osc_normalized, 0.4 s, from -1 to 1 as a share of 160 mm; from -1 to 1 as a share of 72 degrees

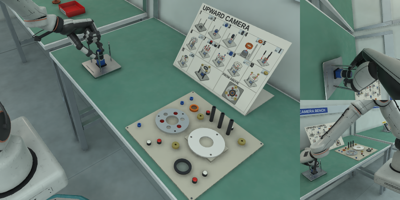R 587 361 77, 33 -57 -75, 89 45 5, 21, tips 21 37 176, 22 95 178, 9 64 89, -14 61 79, -31 60 72. Camera 101 -565 720, 48 56 -68, 76 -65 0

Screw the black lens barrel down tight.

[0.006, -0.019, 0.003, 0.004, 0.001, 0.352, 0.71, 0.000, 0.000, 0.000, 0.000, 0.000, 0.000, 0.001, -0.026, 0.049, 0.003, -0.011, 0.029, 0.002, -0.026, 0.033]
